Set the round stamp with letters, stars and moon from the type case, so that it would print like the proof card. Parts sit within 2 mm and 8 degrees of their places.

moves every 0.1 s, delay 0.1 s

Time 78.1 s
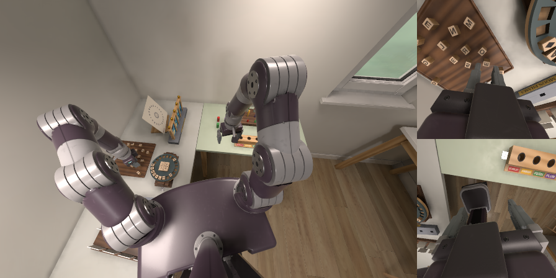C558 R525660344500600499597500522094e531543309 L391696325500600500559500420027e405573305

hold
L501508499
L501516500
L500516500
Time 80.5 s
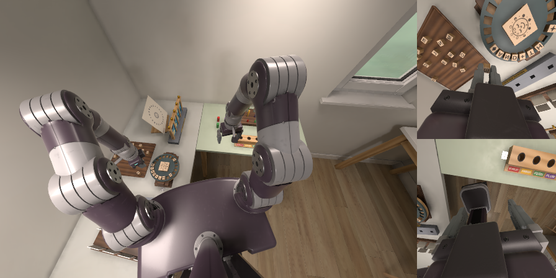C558 R525660344500600499597500522094e531543309 L411680317500600501552501414016e418556299

L548497479499506499500
L547501479499506500500
L544506480500506500500e530503510
L540510482500506500500e529508511
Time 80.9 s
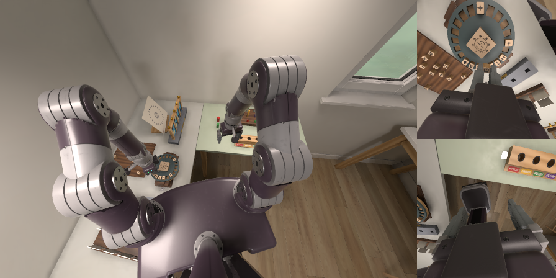C558 R525660344500600499597500522094e531543309 L430680308500600500544500410016e430553299

L530509487500504499500e523509508
L519507491500503499500e515508507
L509504495
L503502497
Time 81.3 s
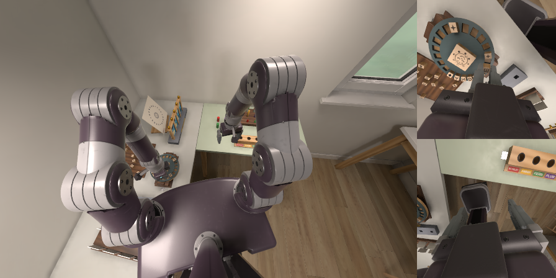C558 R525661344500600499597500522094e531543309 L441684303500600500539500408016e440556303

hold
hold
L500505499
L500510499
